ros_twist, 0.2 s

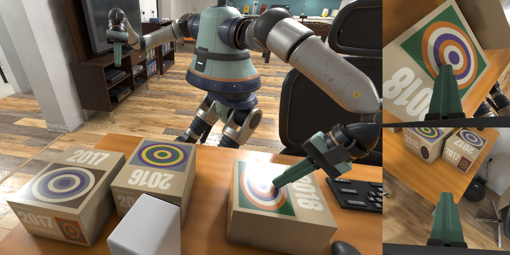R 490 -70 999, 32 69 -65, 95 -28 17, 0. L 350 598 855, 32 -43 -84, 15 -86 50, 0. Camera 710 755 1203, -49 -70 -52, -83 56 2

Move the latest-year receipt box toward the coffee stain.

right_twist: {linear: {x: 0.000, y: 0.000, z: 0.000}, angular: {x: 0.00, y: 0.00, z: 0.00}}
right_gripper: {position: 0.000}
left_twist: {linear: {x: -0.075, y: -0.069, z: 0.005}, angular: {x: -0.01, y: 0.00, z: -0.11}}
left_gripper: {position: 0.001}
